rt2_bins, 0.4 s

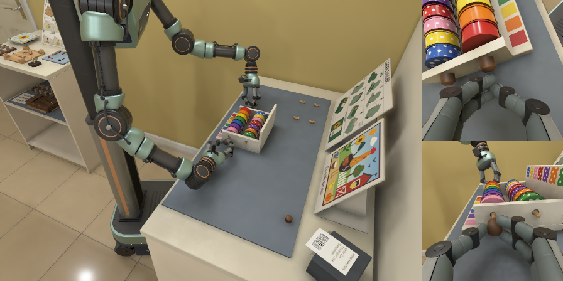R 413 -201 51, 44 88 -15, 89 -45 -1, 12, tips 0 -15 145, 12 13 146, -12 16 147. L 550 64 50, -1 -54 -84, -66 64 -40, 0, tips 0 5 145, 12 -3 146, -12 -5 146. Base. Camera 345 -1027 782, 1 76 -66, 100 -2 0

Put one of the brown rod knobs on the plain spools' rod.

0 132 137 128 128 128 128 255 128 128 128 128 128 128 128 128 128 126 125 128 128 128 128 255 128 128 128 128 128 128 128 128 128 128 128 128
